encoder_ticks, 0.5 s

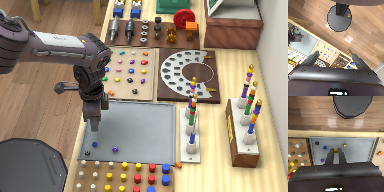R joints 78 88 -114 114 -56 -15 134, 304 -401 46, 0 0 -100, 38 93 0, 14. L joints 155 7 -109 116 -46 53 -150, 304 -52 413, 0 0 -100, 0 100 0, 110. Torso joints 858. Base. Camera 85 -1170 922, 32 65 -69, 90 -43 2
2931,3048,747,3347,1414,1880,3572,14,3812,2125,809,3365,1526,2648,338,110,858,0,0,2048

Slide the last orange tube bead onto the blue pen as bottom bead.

3013,3012,860,3189,1245,2006,3446,9,3812,2125,809,3365,1526,2647,338,110,858,0,0,2048
